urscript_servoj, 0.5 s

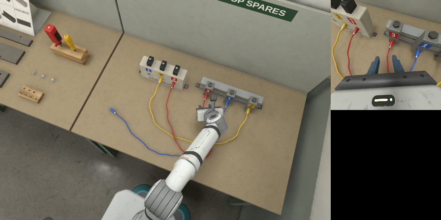R joints 9 15 101 41 40 -68, 663 0 123, 53 35 -77, 54 -84 0, 36. Torso joints 328. Camera 185 -40 1250, 31 17 -93, 46 -89 0
servoj([0.1578, 0.2647, 1.7605, 0.7152, 0.7039, -1.1933])
rq_move(171)
set_torso([0.328])

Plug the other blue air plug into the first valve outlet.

servoj([-0.0268, 0.1469, 1.9102, 0.7609, 0.6991, -1.2616])
